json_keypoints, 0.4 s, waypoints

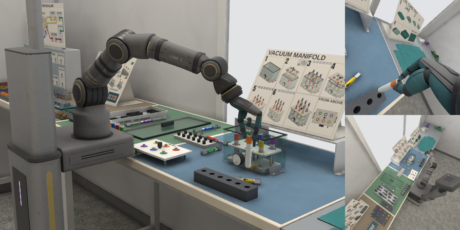R 261 -570 185, 0 0 -100, 49 -87 0, 5, tips 13 26 104, 13 49 105, 5 38 53. Base. Camera -721 -1450 553, 60 76 -23, 78 -62 0
{"arm": {"points": [260.6, -570.0, 305.2, 254.7, -559.1, 185.2, 267.1, -580.8, 185.2], "thumb": [13.4, 26.2, 104.1], "index": [13.2, 49.3, 105.5], "middle": [5.0, 38.3, 52.6]}, "base": [0.0, 0.0, 0.000]}

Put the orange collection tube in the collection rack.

{"arm": {"points": [380.8, -467.0, 356.2, 376.2, -458.9, 236.1, 384.6, -477.0, 236.2], "thumb": [14.8, 39.1, 100.2], "index": [15.2, 37.2, 101.3], "middle": [5.0, 38.3, 52.5]}, "base": [-0.1, 0.3, 0.000]}
